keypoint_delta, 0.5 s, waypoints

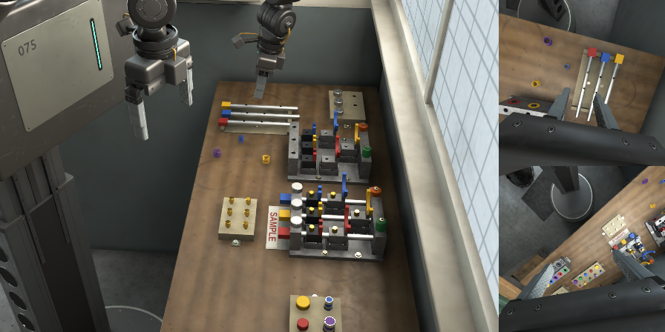R -144 558 824, 0 100 0, 53 0 85, 110. L 27 822 1338, -19 98 2, 8 0 100, 44. Base. Camera 964, 0 63 78, 100 0 0

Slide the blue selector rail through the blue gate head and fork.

R500501500 L496570554483495505483495497 B500500500
